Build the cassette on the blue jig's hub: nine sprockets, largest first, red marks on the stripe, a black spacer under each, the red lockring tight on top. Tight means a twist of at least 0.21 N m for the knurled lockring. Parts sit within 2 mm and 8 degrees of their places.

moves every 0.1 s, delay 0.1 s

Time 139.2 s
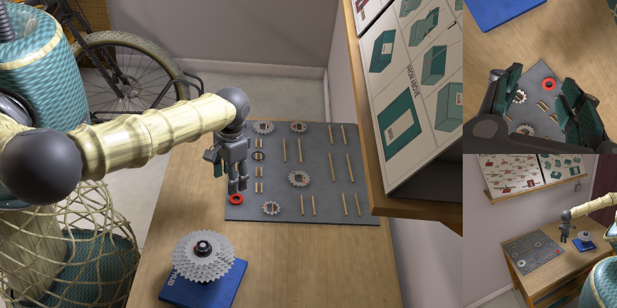C542 R501720472500600500457500590069e430622381

R516514553500534499500
R515515552500533499513e534491549
R515514552501534499500e532494551
R515514552501534499500
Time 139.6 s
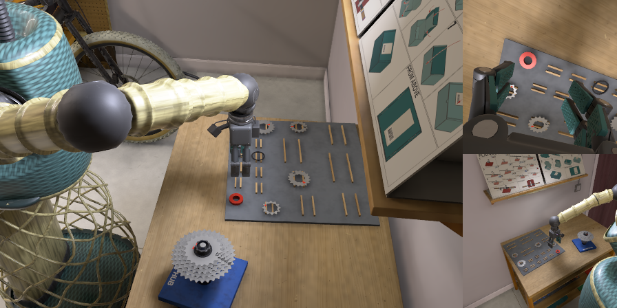C542 R508726495500600499507501600085e446616403

R515514552501533499500
R515514552501533500500
R516514552501534500500
R516514552501534499500
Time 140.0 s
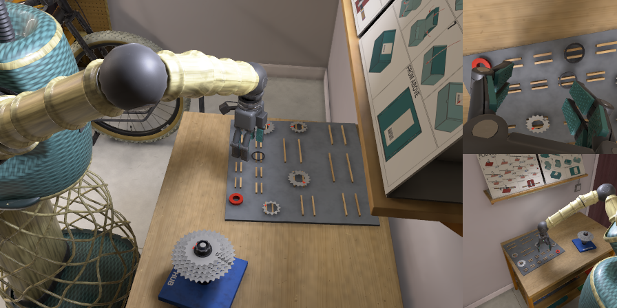C542 R515732518499600499554501584084e459614427

R516514552501534499500
R515515551500533499500
R515516552501533499500
R515516552501533499500
